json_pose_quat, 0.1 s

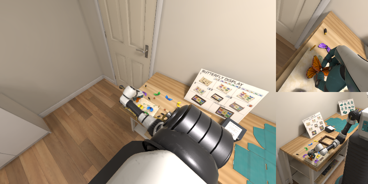R 423 -435 43, 0 1 -100, 15 -99 -1, 6, tips 18 32 107, 18 61 108, 6 45 64, -10 42 58, -22 41 52. Base. Head -46 49. Camera 46 -61 739, 46 -47 -75, -72 -70 0
{"arm": {"position": [0.423, -0.435, 0.043], "rotation": [0.003, -0.997, -0.074, 0.002], "gripper": 0.006, "thumb": [0.018, 0.032, 0.107], "index": [0.018, 0.061, 0.108], "middle": [0.006, 0.045, 0.064], "ring": [-0.010, 0.042, 0.058], "little": [-0.022, 0.041, 0.052]}, "base": [0.000, 0.000, 0.000], "head": [-0.800, 0.849]}

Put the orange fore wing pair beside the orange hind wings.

{"arm": {"position": [0.423, -0.434, 0.041], "rotation": [0.018, -0.997, -0.070, -0.002], "gripper": 0.000, "thumb": [0.018, 0.034, 0.105], "index": [0.018, 0.057, 0.106], "ring": [-0.010, 0.041, 0.059], "little": [-0.021, 0.040, 0.053]}}
